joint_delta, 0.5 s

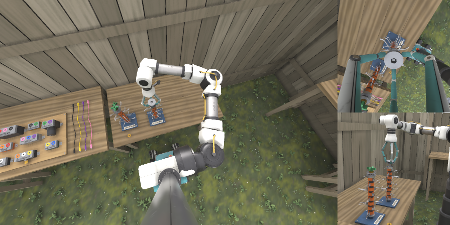R joints 94 27 -83 98 -86 98 75, 465 -8 335, 0 0 -100, -100 6 0, 53, tips 0 -33 199, 28 17 199, -28 17 199. Torso joints 384. Base. Camera 50 -21 1163, 35 -9 -93, -27 -96 0

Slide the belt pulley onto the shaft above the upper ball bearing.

R480504488506479481500505t500497500i503501500m498501500 B500500500
